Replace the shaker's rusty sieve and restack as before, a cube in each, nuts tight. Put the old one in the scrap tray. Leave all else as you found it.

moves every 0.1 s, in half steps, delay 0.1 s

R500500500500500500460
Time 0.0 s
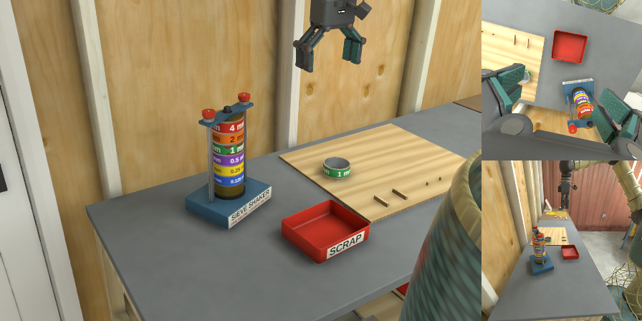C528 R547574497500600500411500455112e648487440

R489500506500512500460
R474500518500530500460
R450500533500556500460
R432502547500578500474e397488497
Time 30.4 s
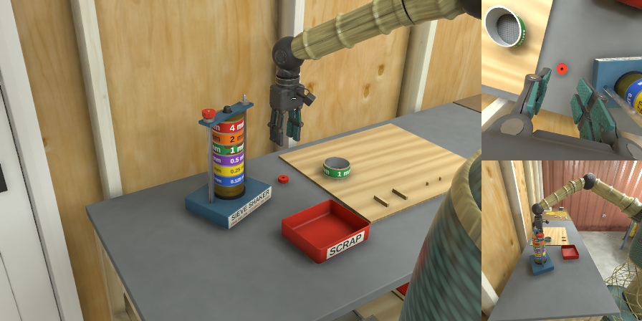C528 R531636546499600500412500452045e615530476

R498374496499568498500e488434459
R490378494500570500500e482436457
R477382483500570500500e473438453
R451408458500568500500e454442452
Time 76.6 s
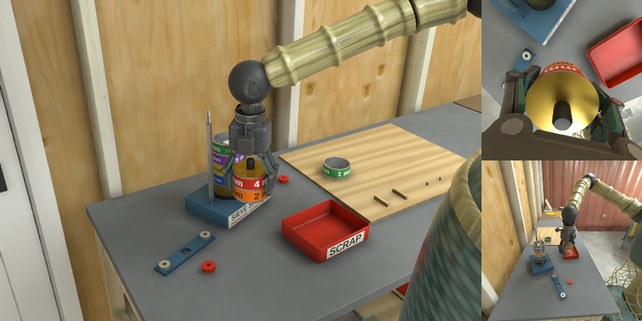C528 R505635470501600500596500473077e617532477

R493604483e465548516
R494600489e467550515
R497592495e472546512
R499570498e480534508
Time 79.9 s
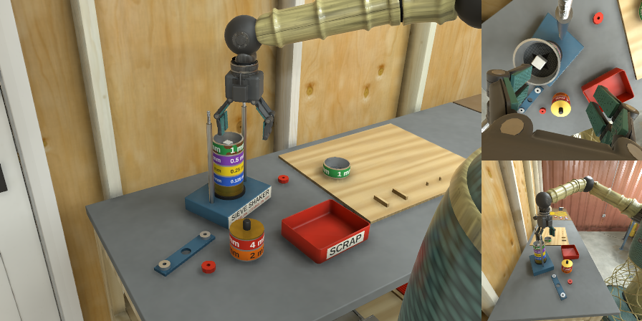C528 R500618510500600499597499474098e614537479

R466510525
R477516512
R488512504
hold
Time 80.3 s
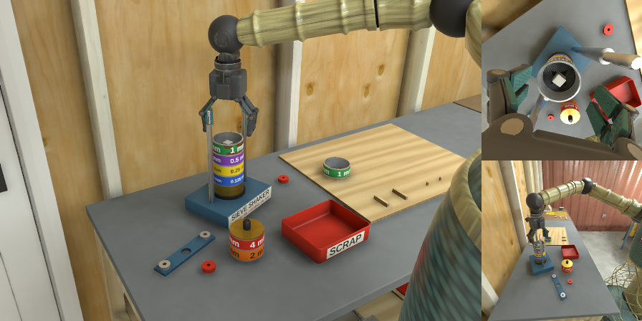C528 R492620517500600500597500474098e604541479

hold
R499500498
R497504499
R498516501
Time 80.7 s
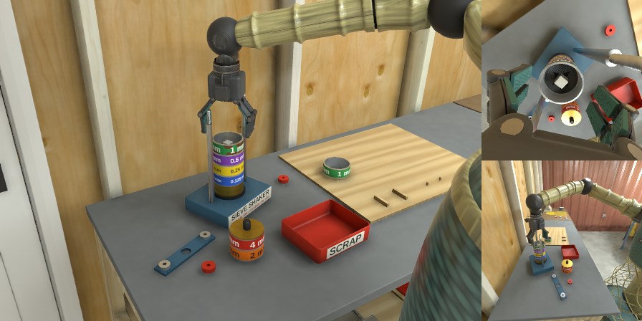C528 R492621517500600500597500474098e604541479

R500530500
R500536500
R498532501
R499518498
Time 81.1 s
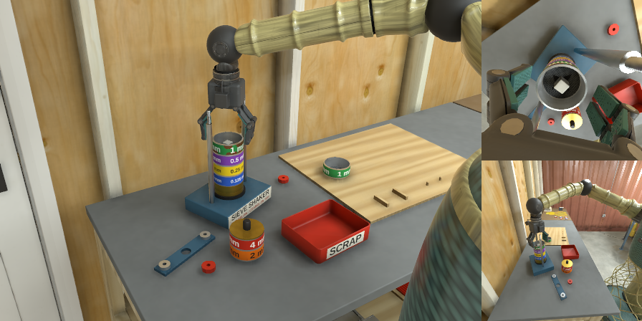C528 R492626517500600500597500474098e603543480

R499506498
Re502508504
hold
hold
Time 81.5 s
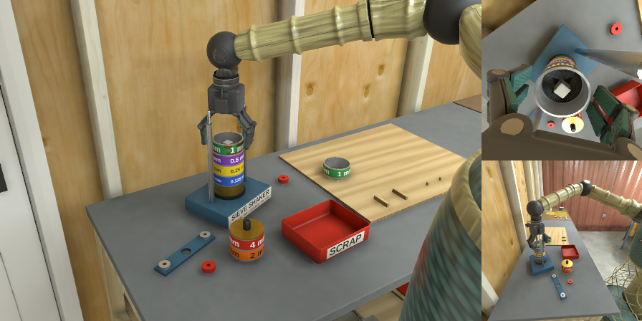C528 R491629517500600500597500474098e603545480

hold
hold
R500498500500500500474
R500500500
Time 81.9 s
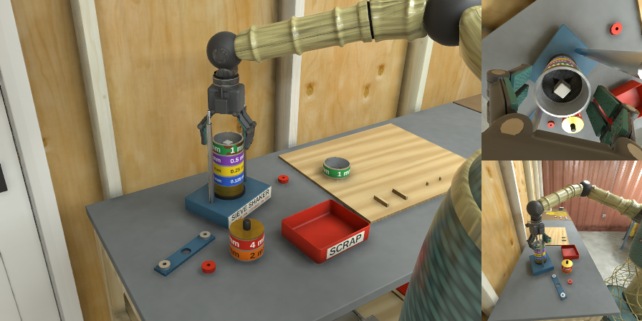C528 R491629517500600500597500474098e603545480

hold
hold
hold
R499500498500500500493
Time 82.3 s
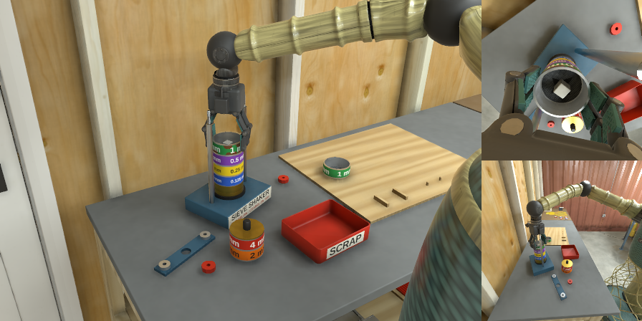C528 R491629517500600500597500474076e603545480

R499494498500500500504
R500482500
R500468500
R501458497
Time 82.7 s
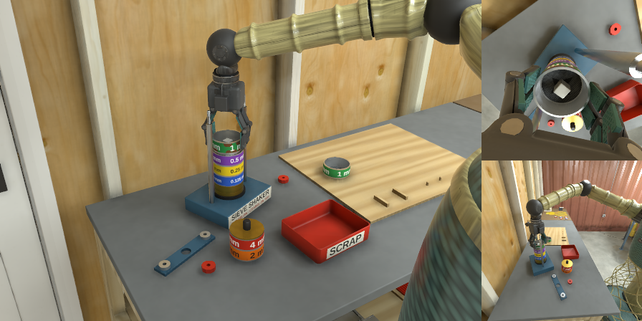C528 R491626517500600500597500474076e603544480

R507458492
R519466485
R533480473e541484501
R547492464e554486503
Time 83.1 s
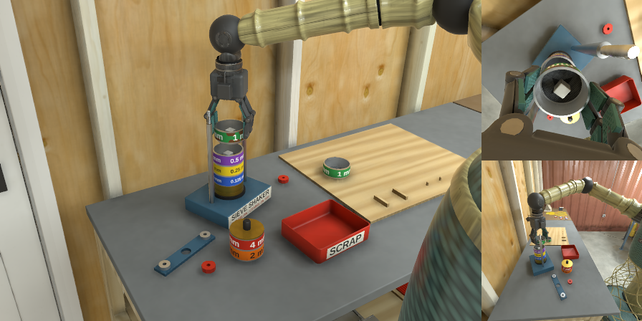C528 R494619515500600500597500474076e606539479

R556498455e564482501
R565498448e573478498
R565498448e570480495
R559498453e561484495
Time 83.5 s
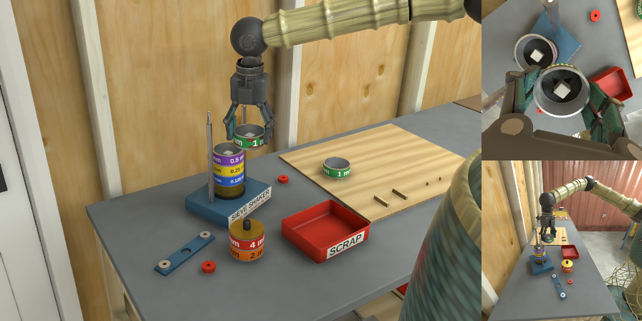C528 R509618503500600501597501474076e624534478

R547500464497510499500e546488494
R537500472497524499500e537484492
R534498475499534498500e531482490
R535496477500536500500e531482490
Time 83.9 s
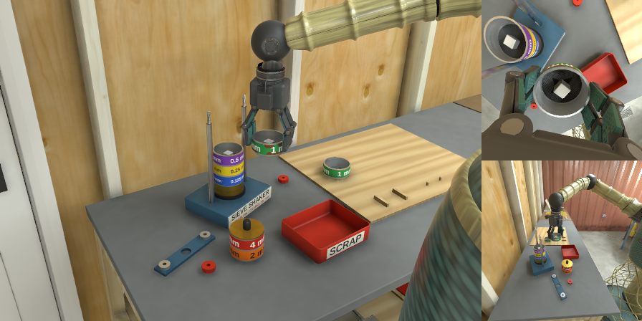C528 R517618497500600500593500463076e631531477

R536500479500536500500e533484490
R536498479500536500500e532482488
R537500481499536498500e532482488
R537500481499536498500e531486490
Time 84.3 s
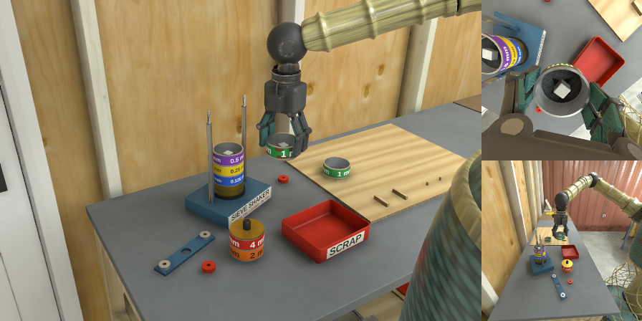C528 R525619492500600500579500438076e638527475

R537506481500536500500
R535508481500536500500
R535510481500536500500
R535514481499536498500
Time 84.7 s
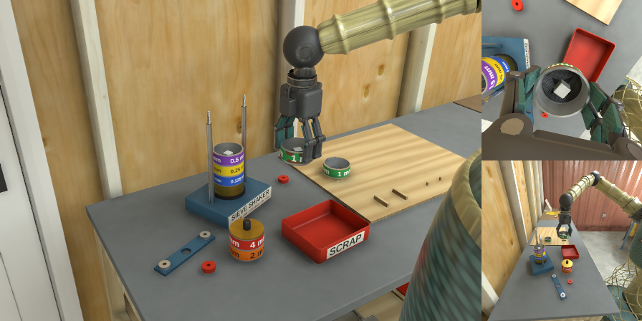C528 R535621488500600500556500417076e647523472

R532516483500534500500
R530520484500536500500e524498494
R530524484500536500500
R527526486500534500500
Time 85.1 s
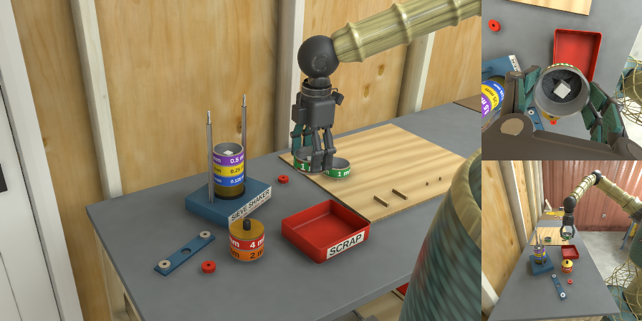C528 R541625485500600500534500406076e651522470

R523530488500536500500
R521532489500536500500
R519534490499536498500e504504500
R516536492499536498500
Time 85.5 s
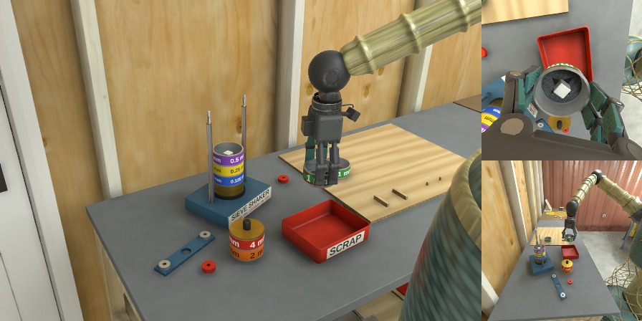C528 R546632482500600500507500400076e653521469

R512538494500534500500
R511538494501534502500
R510538493500536500500
R506538495500536500500e486504507
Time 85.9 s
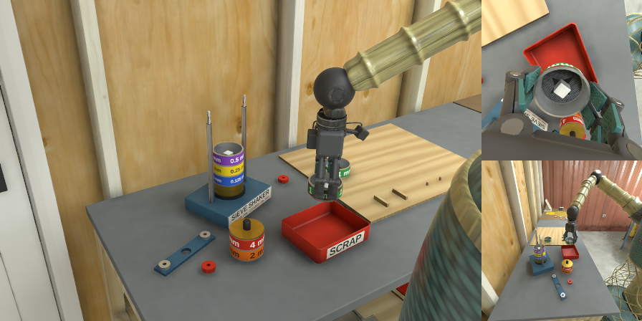C528 R549640481500600500481500402076e652522469

R504540498500536500500
R504542498500536500500
R504538498500528500500
R501530497500516500500
